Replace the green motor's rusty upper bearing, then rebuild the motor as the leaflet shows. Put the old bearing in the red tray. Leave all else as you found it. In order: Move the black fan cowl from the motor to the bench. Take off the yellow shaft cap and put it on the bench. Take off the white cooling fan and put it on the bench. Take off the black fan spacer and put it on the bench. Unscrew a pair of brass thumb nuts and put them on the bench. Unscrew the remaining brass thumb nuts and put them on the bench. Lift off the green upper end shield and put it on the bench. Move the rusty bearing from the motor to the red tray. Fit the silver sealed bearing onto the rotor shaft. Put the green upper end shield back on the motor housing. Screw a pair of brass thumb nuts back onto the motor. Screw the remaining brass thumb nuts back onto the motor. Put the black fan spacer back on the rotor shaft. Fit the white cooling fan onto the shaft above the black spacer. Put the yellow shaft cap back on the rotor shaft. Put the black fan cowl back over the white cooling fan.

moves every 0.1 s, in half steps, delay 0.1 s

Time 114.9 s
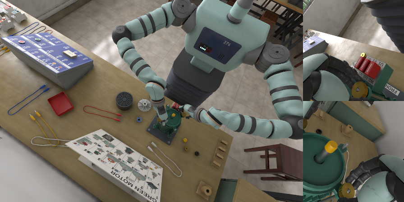C563 R535671311499600502535502406024t513521604i520558605m505558605e482619390 L568671318501600499558498419025t512480605i521442606m504442605e651611289

R502494499496588500500 L499496503502590499500
R500494500497544502500 L499494503502546499500
hold
R502498503499502503500 Lm501499500
hold
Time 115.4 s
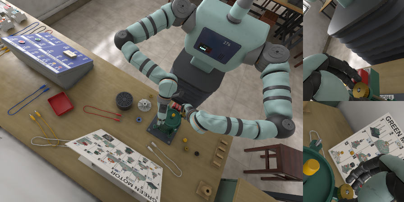C563 R535670310500600500485500401025t513520604i520558605m505558605e485621386 L568670319500600500511500401025t512480605i521442606m504443605e639614290

hold
R500498500500502500500t500505500i500496500m500496500 L501498502500502500500t500495500i499505500m500504501
hold
R501498502t500503500i500496500m500496500 Li500504500m500505500
R501498502500492500500t500504499i499500500m500500499 L501498502500492500500t501493498i500503499m500502498
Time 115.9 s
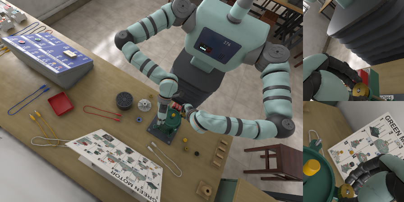C563 R535670310500600500484500401021t513522605i520555605m505555605e485621386 L568670319500600500510500401020t512477605i520445606m505444606e638614290

R501498502502454499500t501512497i499497499m500497499 L501498502500454500500t501486496i499506498m500505497
R502498503502414499500t502518494i499493498m500494497 L501498502498414501500t502482494i498508497m500507497
R502498503500394500500t501518494i499492497m500493497 L501498502498396501500t502482494i498509497
R500496500499392498500t501517494i499491497m500492497 L503498501498392501500t502481494i498510497m500508497
R500496500499398498500m500491497 L503498501498396501500
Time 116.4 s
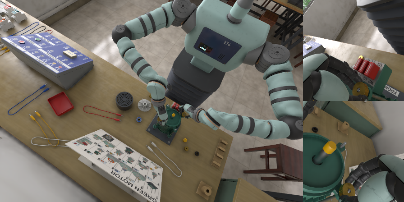C563 R535671311498600501548502412017t514525604i520555605m505555604e482618390 L568671318501600499569498428018t512475604i520445605m506445605e650612289

R502496499499400498500t500516495 L502498503501402502500
R502496499501396497500 L502498503501400502500e519530505
R503496501501394497500 L502498503500394500500
R503496501502392499500 L501498502498392501500
R503496501500392500500 L500498500497392502500
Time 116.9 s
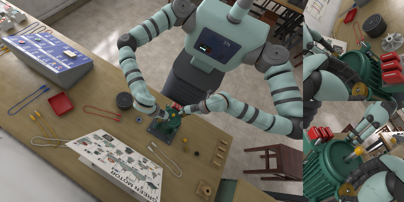C563 R535671310500600500600500493017t514525604i520555605m506554605e489621380 L568671319502600501598498519017t511475604i520446605m506445605e657613290

R504496502500392500500 L500498500497390502500t504482494m499509497
R502496503501394502500 L500498500496394500500
R501496502499428503500 L500496500496430500500
R501496502499472503500 L500496500496474500500
hold
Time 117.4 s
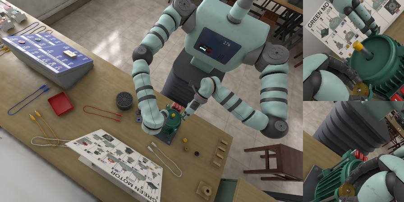C563 R535671310501600500572499569017t513524604i520555605m506554605e507618363 L568670319499600500552500585017t513476604i520446605m505446605e638620291

L500496500498500497500
R501496502501500502500
hold
Rt500515495i499493498m499493497 Lt502484495i499509498m500506498
Rt500506498i500497499m500497499 Lt501493498i500504499m500502499
Rt500499500i500501500m500501500 L500498500t500501500i500499500m500499500
R502496503500536500500t500499500 L501498502499534498500t500501500
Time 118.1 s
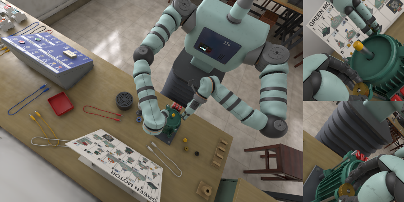C563 R535671310500600500572500570017t513524604i520555605m505554605e508618362 L568670319500600500551500586018t513476605i520446606m505446605e637619291

R502498503500582500500t500498500i500502500m500502500 L501498502502580499500t500501500i499498500m500498500
R499496503498602501500 L501498502502604499500t500501500i500498500m500498500
R499496503498606501500i500501500e428510574 L504498502500610500500t499502500i500497500m500497500
R500498504499608498500 L504498502500610500500m500499500
R499498503499606498500i500499500 L501498502501608502500t500501500
